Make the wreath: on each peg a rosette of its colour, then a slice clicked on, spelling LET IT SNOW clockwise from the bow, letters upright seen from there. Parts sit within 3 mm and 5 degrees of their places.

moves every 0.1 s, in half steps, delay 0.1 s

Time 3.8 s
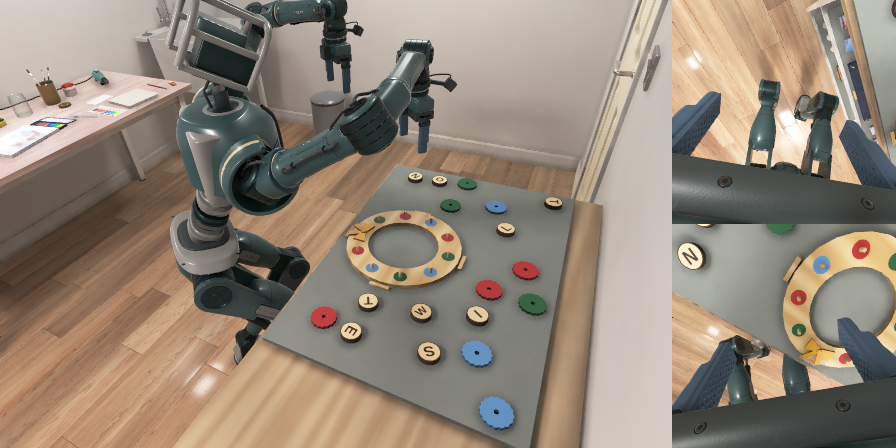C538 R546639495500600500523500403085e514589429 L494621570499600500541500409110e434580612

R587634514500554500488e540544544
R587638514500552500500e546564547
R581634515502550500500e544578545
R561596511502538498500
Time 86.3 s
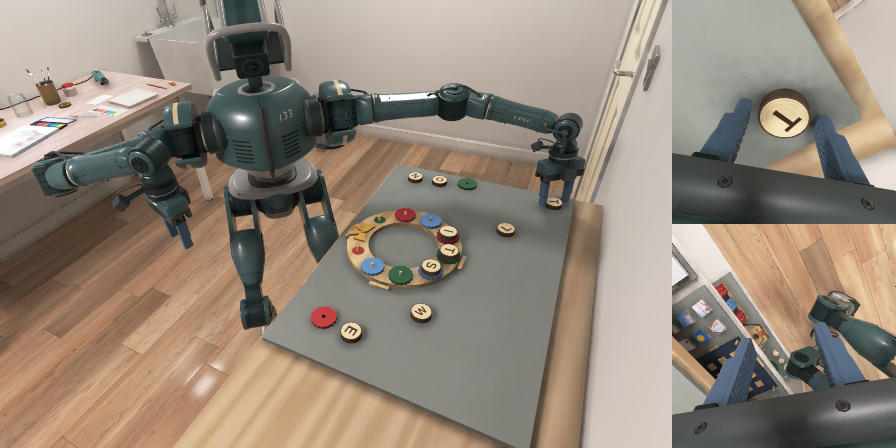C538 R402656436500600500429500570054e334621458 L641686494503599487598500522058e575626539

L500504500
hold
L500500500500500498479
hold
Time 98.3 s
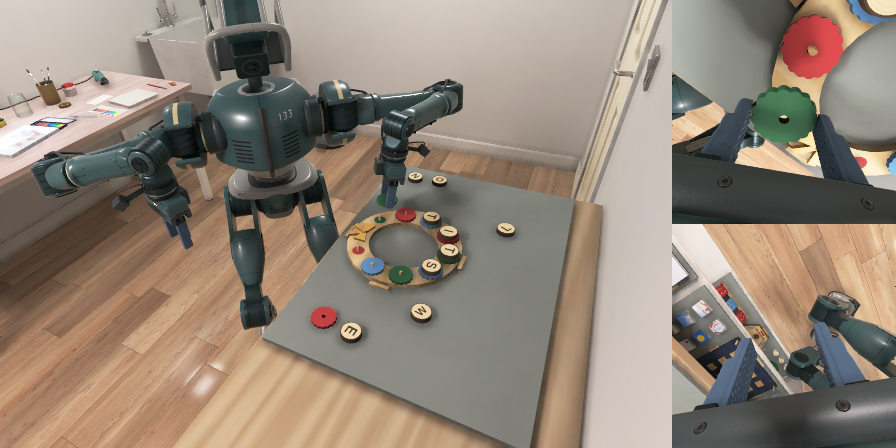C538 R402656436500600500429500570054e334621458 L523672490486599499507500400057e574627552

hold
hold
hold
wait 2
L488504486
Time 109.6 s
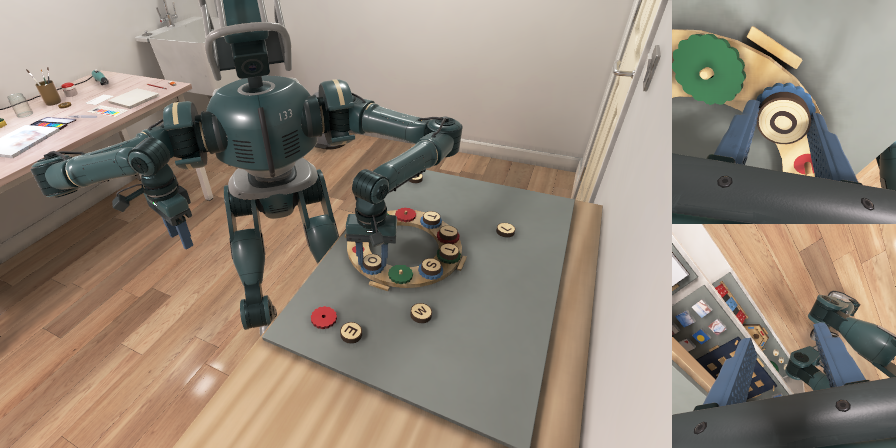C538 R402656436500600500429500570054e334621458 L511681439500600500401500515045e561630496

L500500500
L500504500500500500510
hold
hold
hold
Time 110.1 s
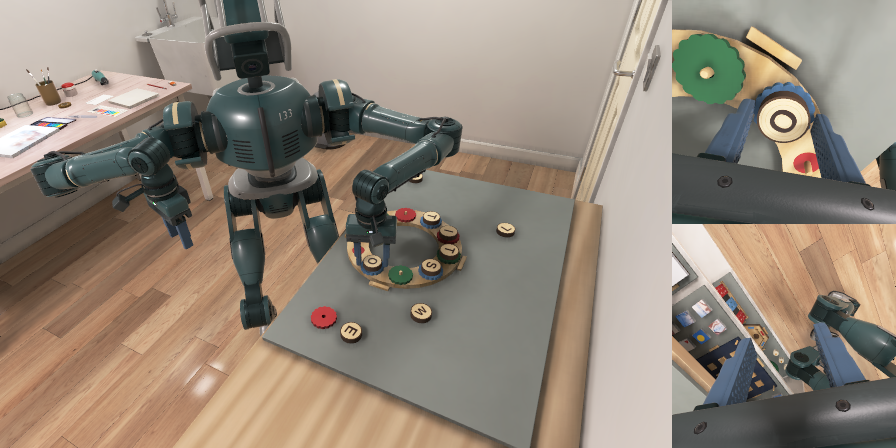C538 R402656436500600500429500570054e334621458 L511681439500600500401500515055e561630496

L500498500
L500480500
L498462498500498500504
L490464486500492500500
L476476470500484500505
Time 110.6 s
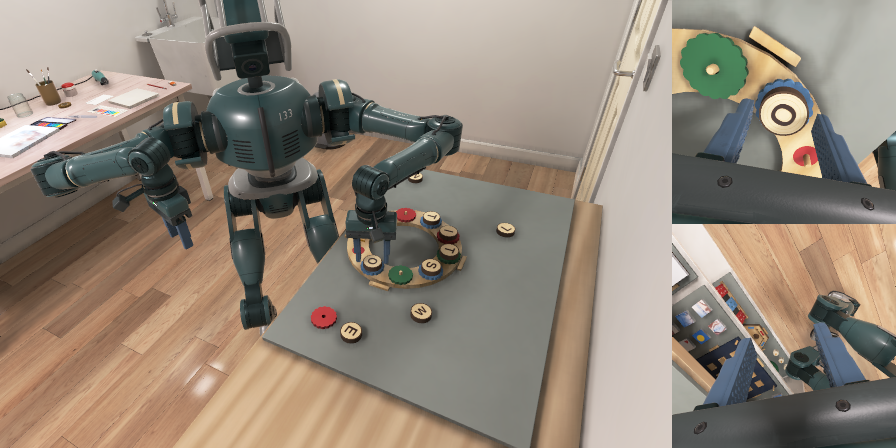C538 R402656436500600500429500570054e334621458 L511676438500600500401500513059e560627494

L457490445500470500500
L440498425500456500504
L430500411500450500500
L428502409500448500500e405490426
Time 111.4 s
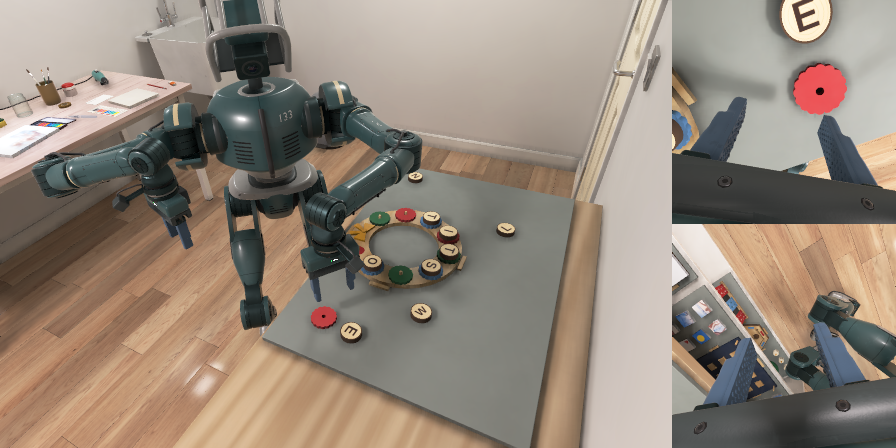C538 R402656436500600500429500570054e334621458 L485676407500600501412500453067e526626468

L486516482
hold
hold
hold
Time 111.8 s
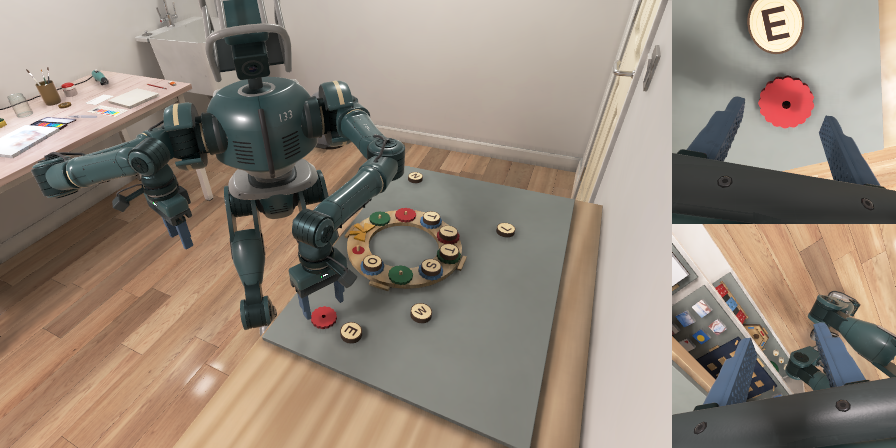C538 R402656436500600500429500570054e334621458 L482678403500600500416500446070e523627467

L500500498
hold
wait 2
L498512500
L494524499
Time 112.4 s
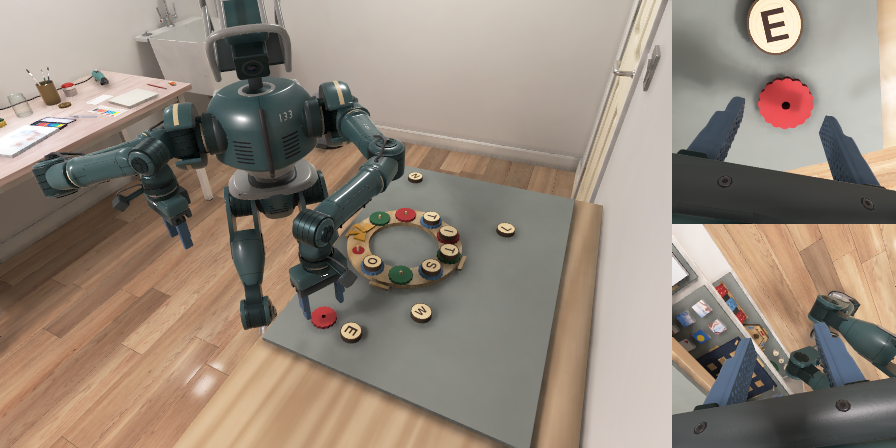C538 R402656436500600500429500570054e334621458 L482679403500600500415500447070e522628467

L496532499
L498532500
L500526500
L500516500
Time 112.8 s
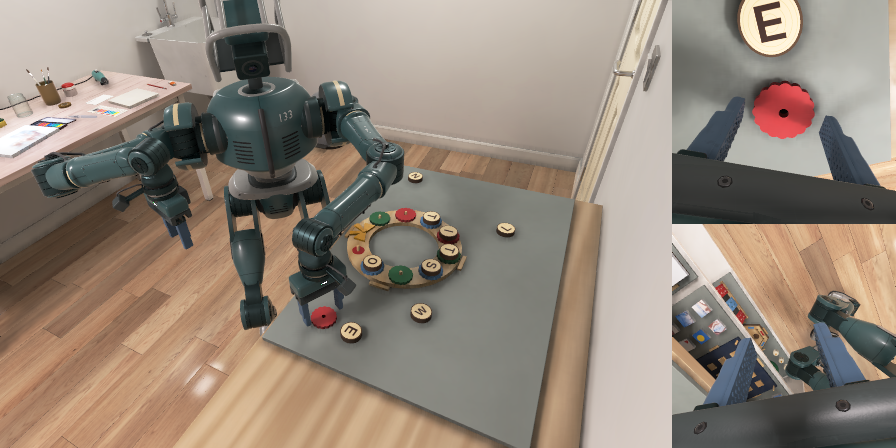C538 R402656436500600500429500570054e334621458 L482685403500600500415500447070e522631467

L500508500
hold
hold
L500500500500500500482
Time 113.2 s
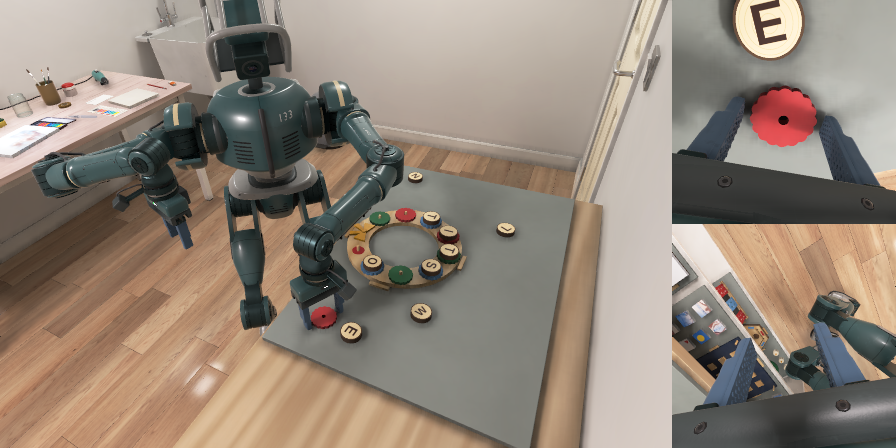C538 R402656436500600500429500570054e334621458 L482687403500600500415500447070e522631467

hold
hold
hold
hold
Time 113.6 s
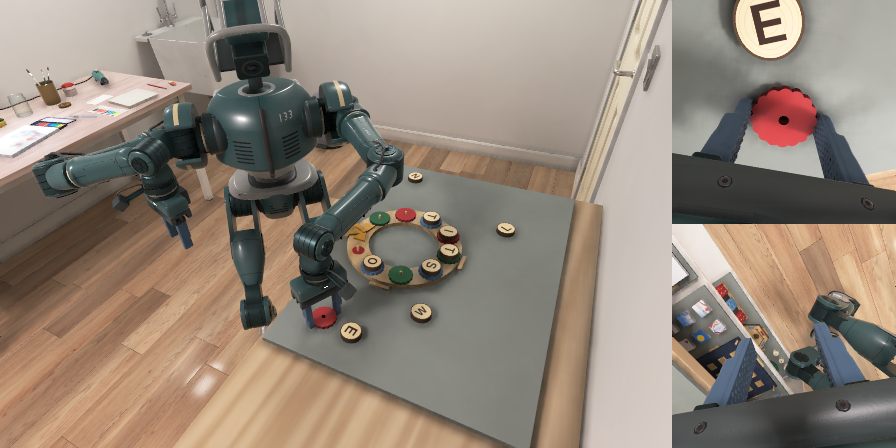C538 R402656436500600500429500570054e334621458 L482687403500600500416500447057e522631467

L500500500500500500494
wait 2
L500478500
L502456502
L508444517
L515444538
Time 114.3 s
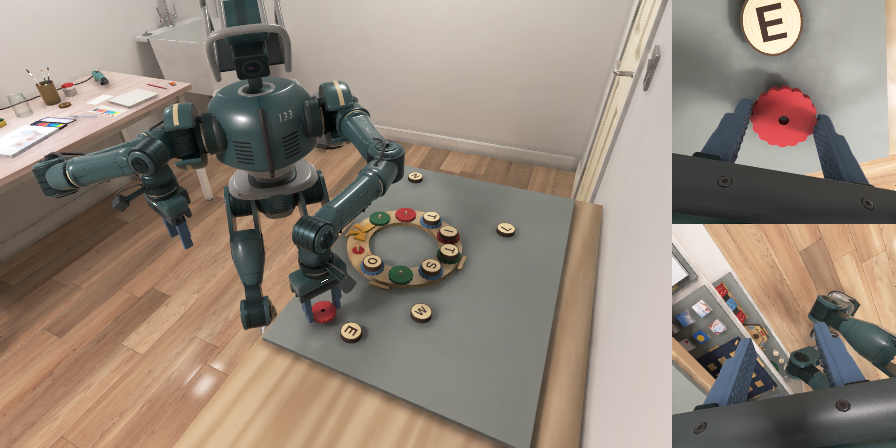C538 R402656436500600500429500570054e334621458 L482679404500600500415500447057e524628468

L530456573
L542472603500502500500
L550486620502504500500
L551496626502504500500
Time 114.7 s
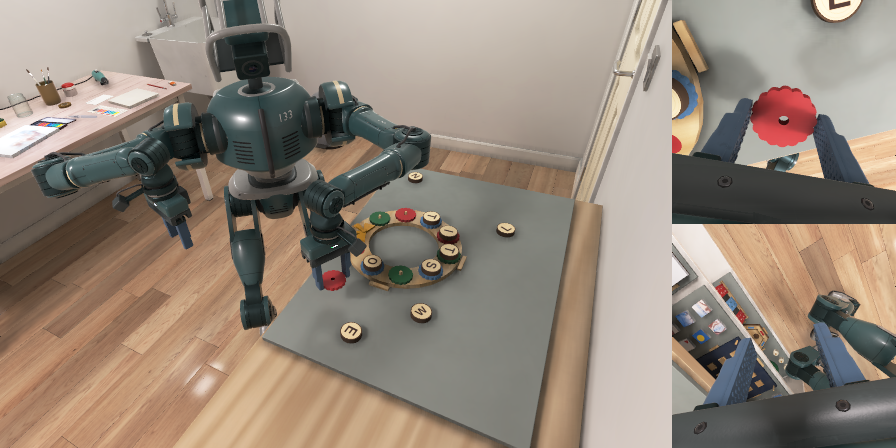C538 R402656436500600500429500570054e334621458 L491672424500600499415500448057e544625478

L549500624
L546500616502502500500
L536500588
L522502556502502500500
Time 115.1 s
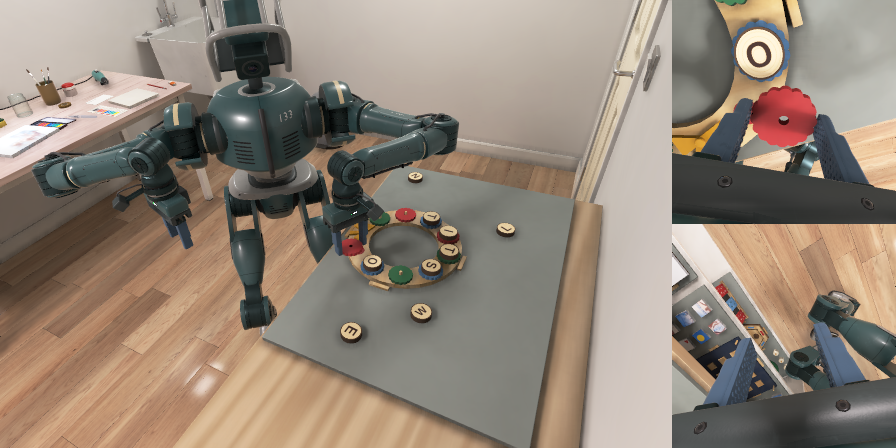C538 R402656436500600500429500570054e334621458 L500672448500600499414500449057e560626494

L510502528
hold
hold
hold
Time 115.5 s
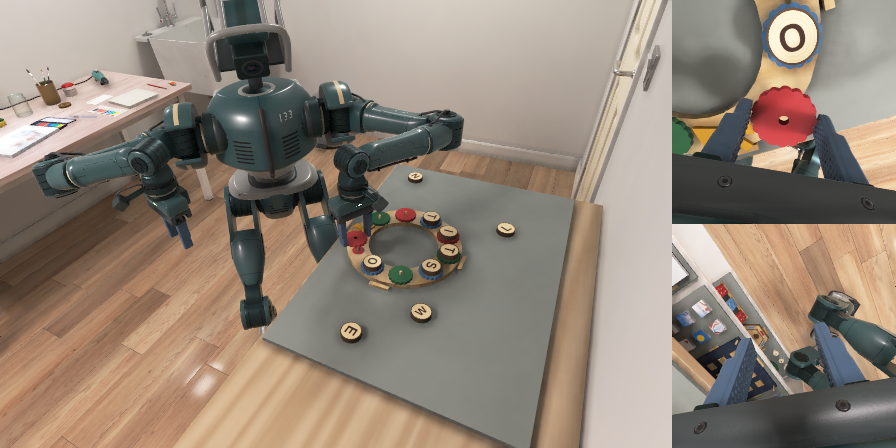C538 R402656436500600500429500570054e334621458 L502673451500600500414500450057e562626497

hold
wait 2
L505504511
L507510519500502500500
L507516519
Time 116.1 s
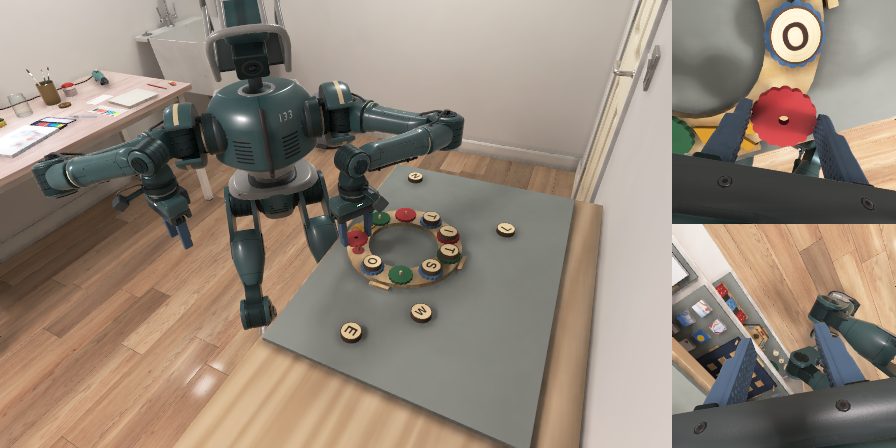C538 R402656436500600500429500570054e334621458 L503674453500600500413500450057e563627499

L504520513
L501524506
L500528500e504506503
L500528500e502504502
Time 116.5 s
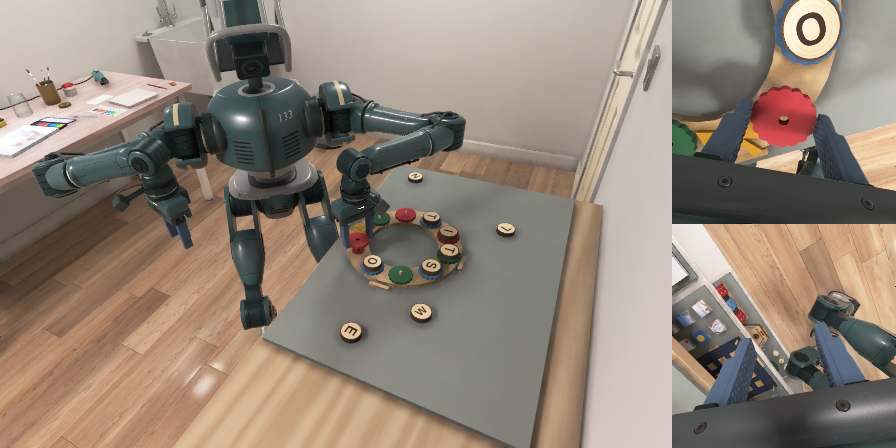C538 R402656436500600500429500570054e334621458 L503679455500600500413500451057e564629500

L500524500
L500522500
L500518500
L500512500
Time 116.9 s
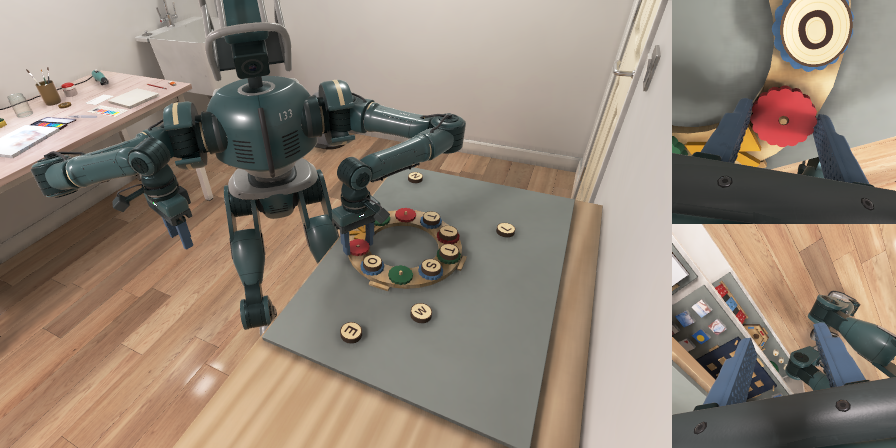C538 R402656436500600500429500570054e334621458 L503684455500600500413500450057e564630500

hold
hold
L500500500500500500510
L500500500500500500507
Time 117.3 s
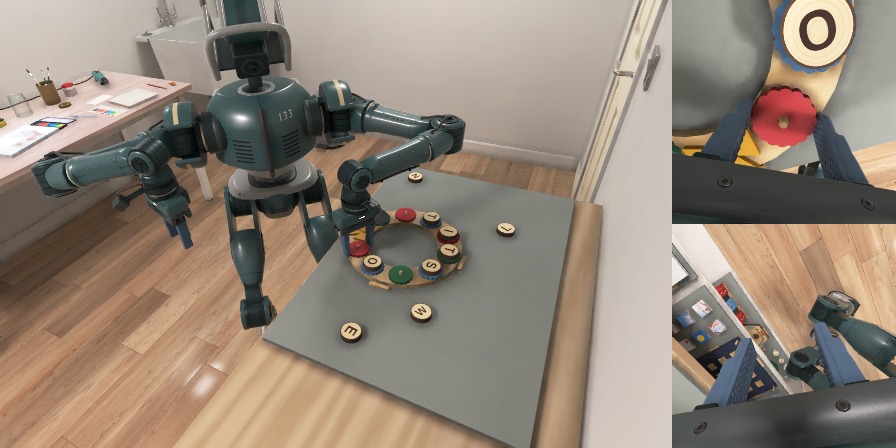C538 R402656436500600500429500570054e334621458 L503684455500600500413500450062e564630500

hold
hold
L500496500
L500478500
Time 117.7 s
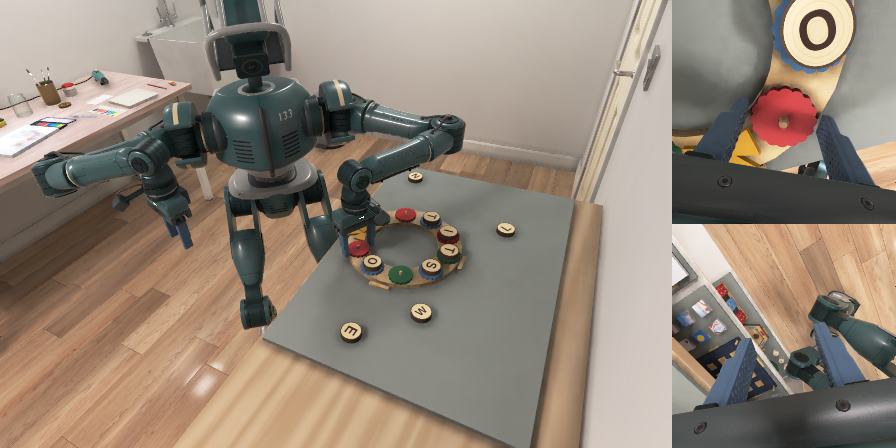C538 R402656436500600500429500570054e334621458 L503684455500600500413500450064e564630500

L501460496
L499454482500498500500
L495458461500496500497
L494476426500492500500
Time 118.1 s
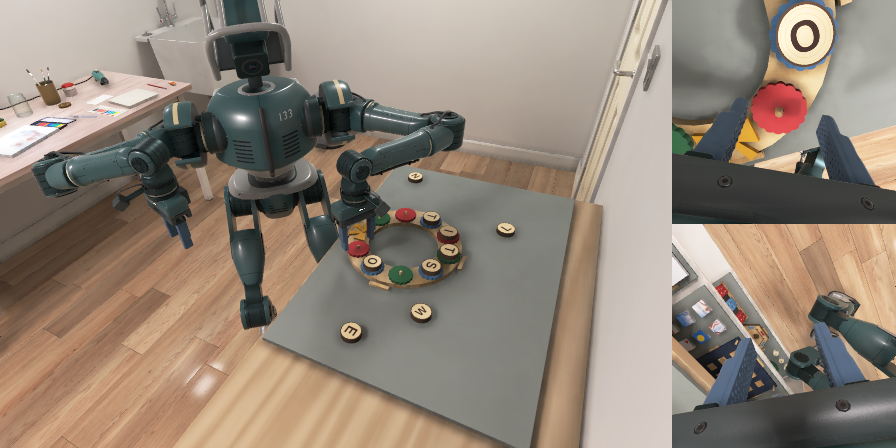C538 R402656436500600500429500570054e334621458 L503675451500600500414500449061e562627497

L492492396500490500500
L491500380500488500500
L489502375500488500497
L490502373500488500500
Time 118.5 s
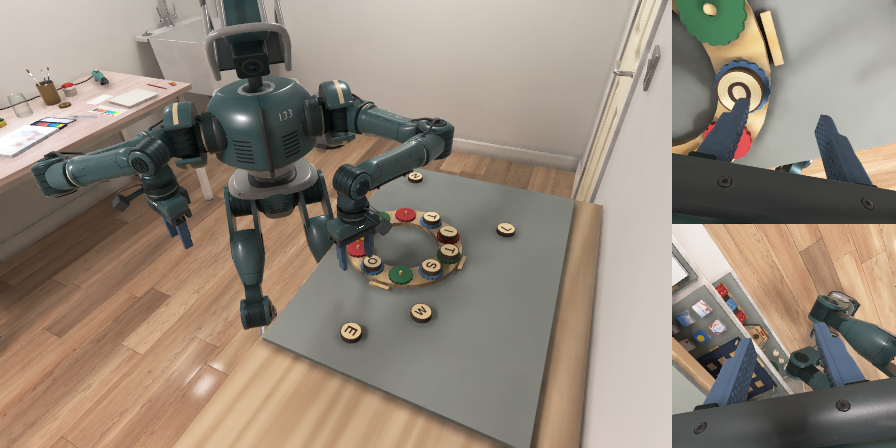C538 R402656436500600500429500570054e334621458 L500674426500600501418500442058e550626483

L492504374498486500500
L492508388498488498500
L494514402498490498500
L494518416498492500500
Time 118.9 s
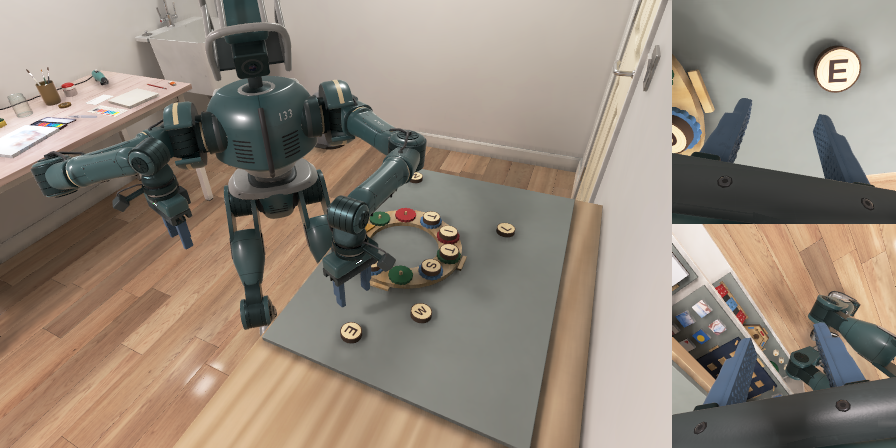C538 R402656436500600500429500570054e334621458 L498675402500600501424500435058e530626470

L497522437498494500500
L498520459498496498500
L501512482
hold
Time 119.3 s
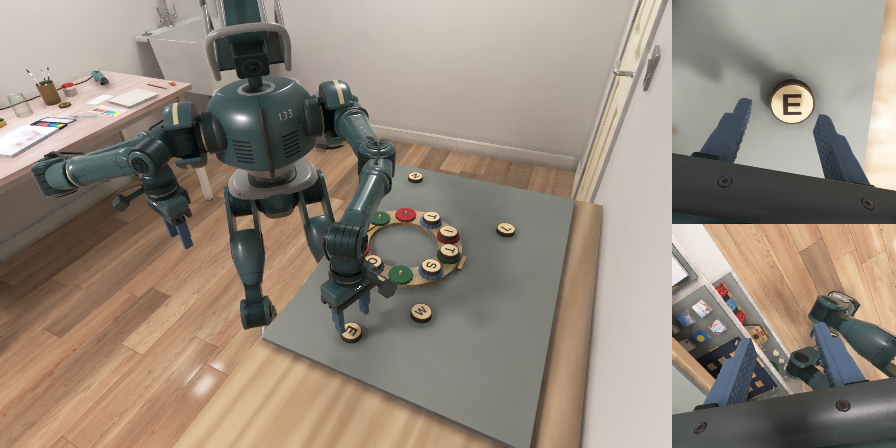C538 R402656436500600500429500570054e334621458 L497678393500600501426500433058e516627465

hold
hold
L497512495
L493524491
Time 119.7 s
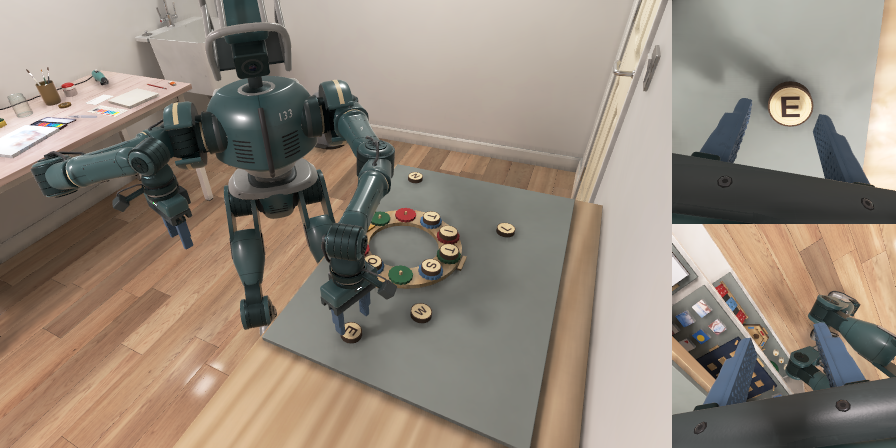C538 R402656436500600500429500570054e334621458 L497679392500600500426500433058e516628465

L495530493
L498530498
L500524500
L500516500
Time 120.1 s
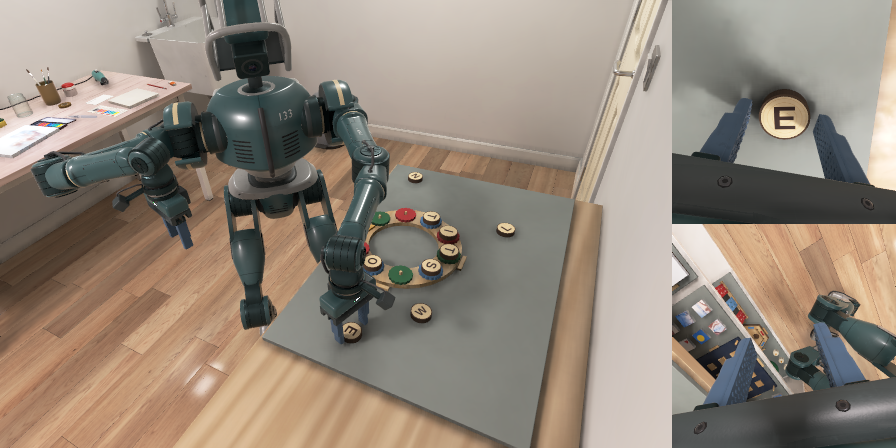C538 R402656436500600500429500570054e334621458 L497685391500600500426500433058e513631465

hold
hold
L500500500500500500479
hold
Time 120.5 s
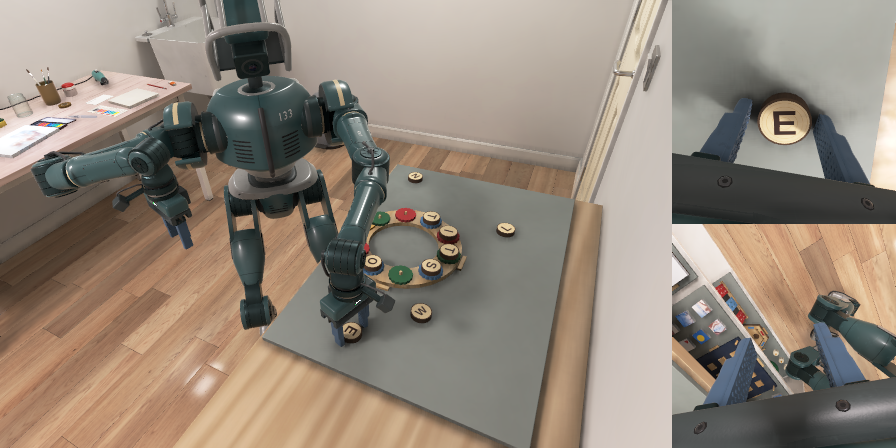C538 R402656436500600500429500570054e334621458 L497686391500600500426500433054e513631465

hold
hold
hold
hold
L500478500500500500490
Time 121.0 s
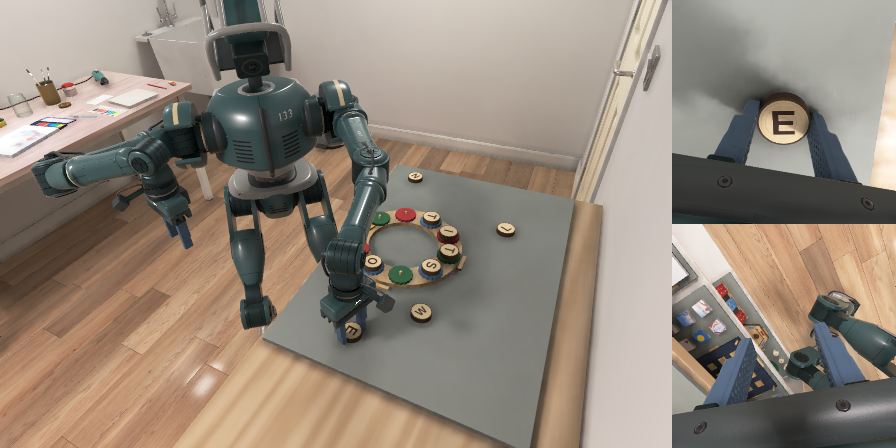C538 R402656436500600500429500570054e334621458 L497686391500600500426500433045e513631465

L500456502
L506444515
L513444534
L524458558500498502500
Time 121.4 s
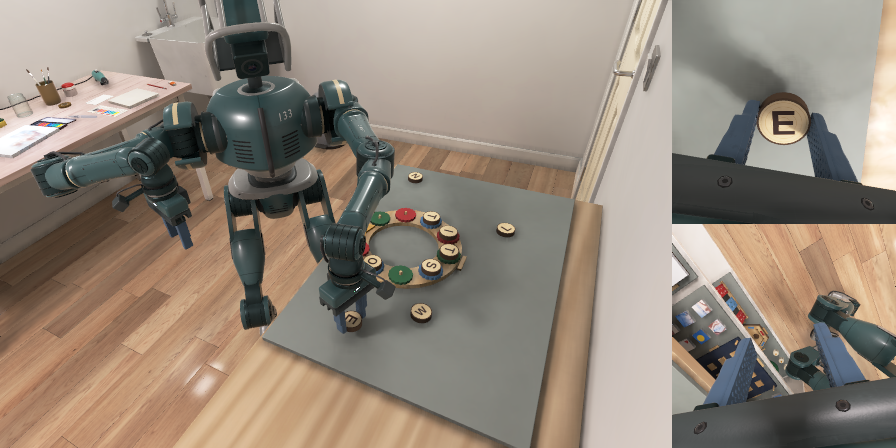C538 R402656436500600500429500570054e334621458 L498676395501600500426500433045e521626467

L530474577500496502500
L535486594
L539494609502496500500
L544498617502496500500e604500581
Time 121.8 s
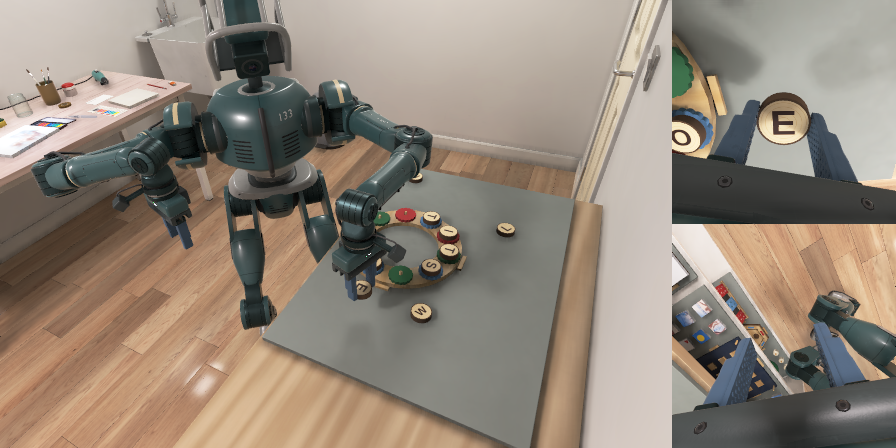C538 R402656436500600500429500570054e334621458 L506672414500600499428500431045e545625479

L546502620502496500500e593498588
L545502622
L544502621502496500500
L544498621
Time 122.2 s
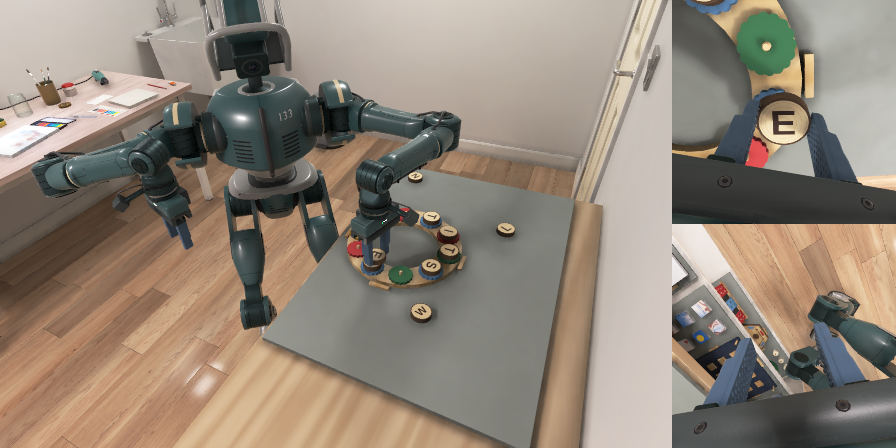C538 R402656436500600500429500570054e334621458 L516672440501600499430500429045e563625499

L545500622502496500500
L546500620502496500500
L546500620502496500500
L544500617502496500500
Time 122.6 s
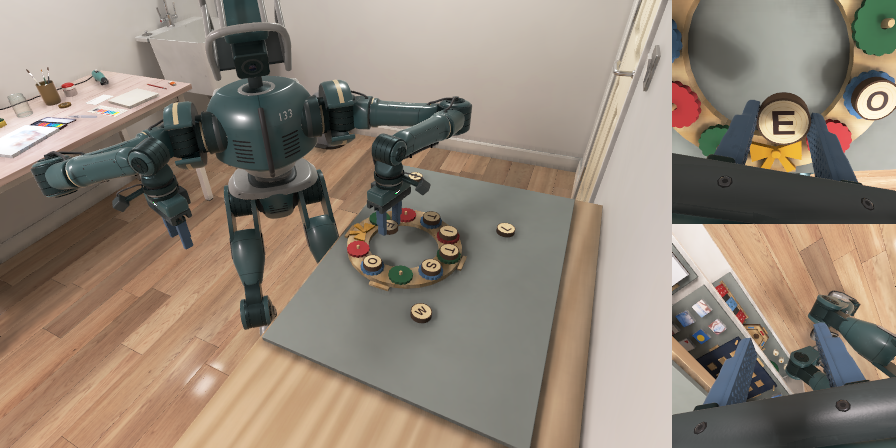C538 R402656436500600500429500570054e334621458 L525672466501600499432500427045e573627524

L543502613
L537502596502498500500
L527500568502498500500
L515500536
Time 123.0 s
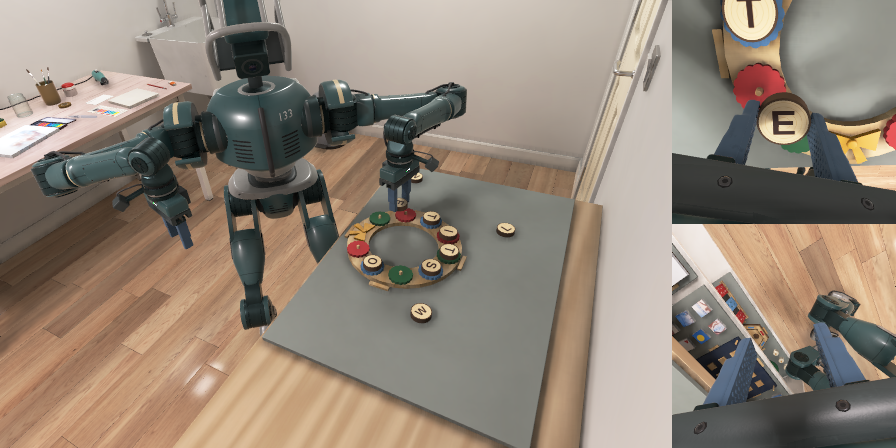C538 R402656436500600500429500570054e334621458 L533672487500600499433499426045e575627549

L506500513
hold
hold
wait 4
L510506499
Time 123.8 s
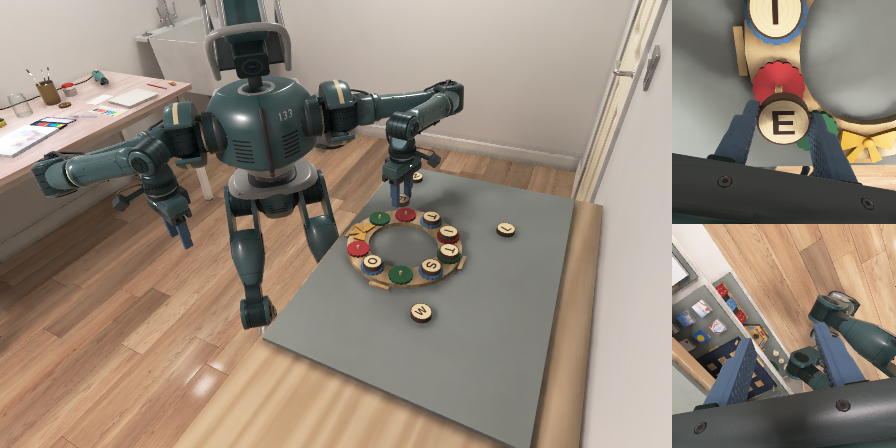C538 R402656436500600500429500570054e334621458 L534672488500600500433500426045e575628551

L518510501
L516516500
L510522499
L504526499
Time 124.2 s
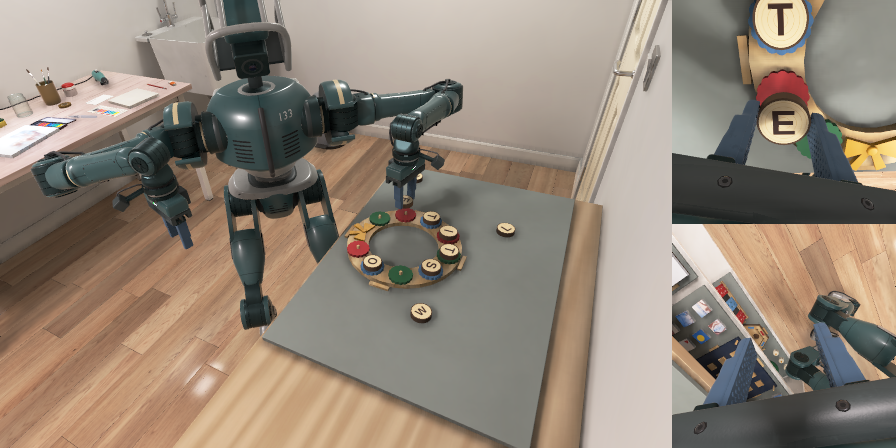C538 R402656436500600500429500570054e334621458 L537675488500600500433500426045e574628553

L502526500
L500524500
L500524500
L500522500
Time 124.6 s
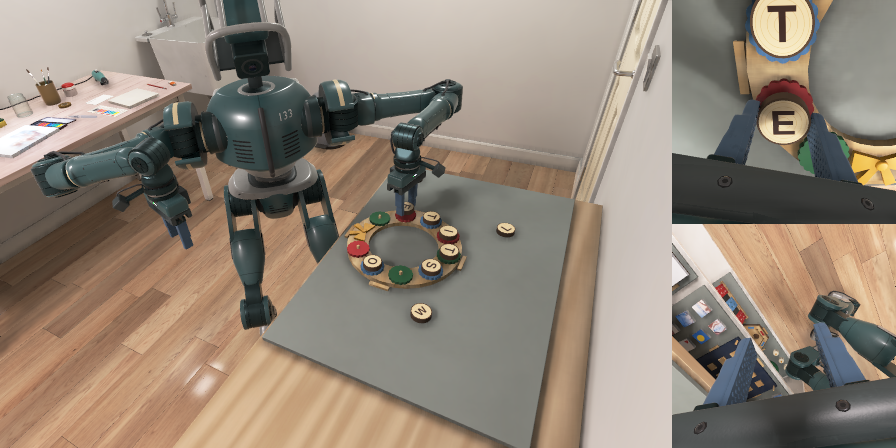C538 R402656436500600500429500570054e334621458 L537680488500600500433500426045e574628554

L500520500
L500514500
L500512502
L500502502
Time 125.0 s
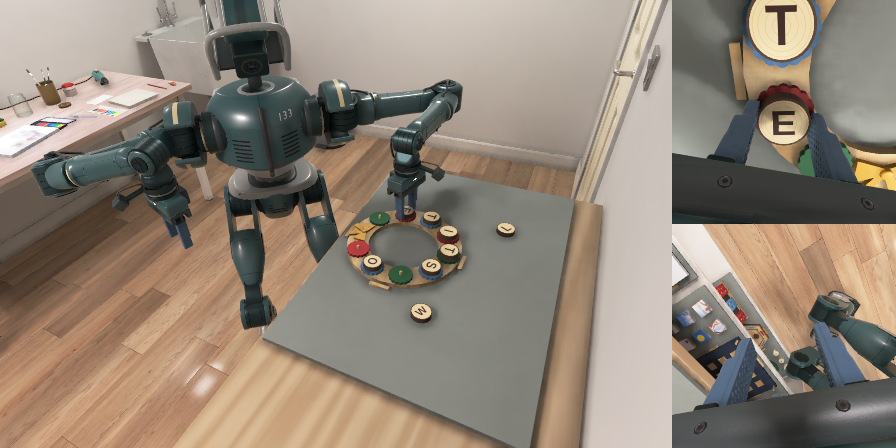C538 R402656436500600500429500570054e334621458 L537682488500600499433500426045e574628554

L500492502
hold
hold
L500494500
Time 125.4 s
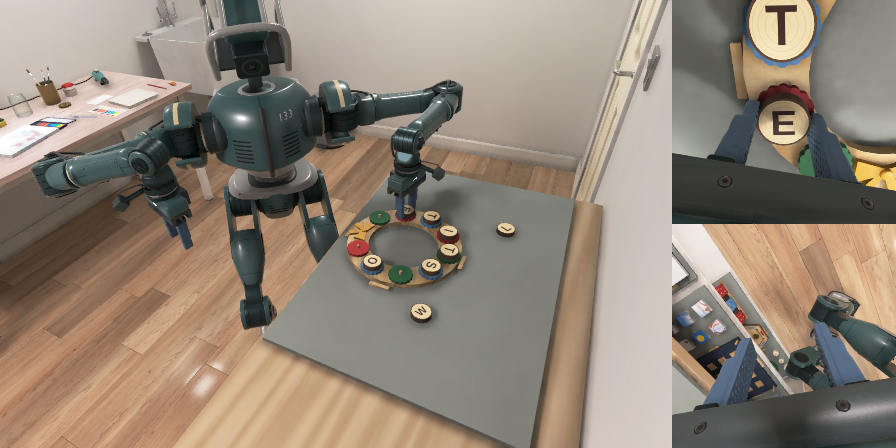C538 R402656436500600500429500570054e334621458 L537682488500600500433500426045e574628554

hold
hold
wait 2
L500498500500500500510
hold
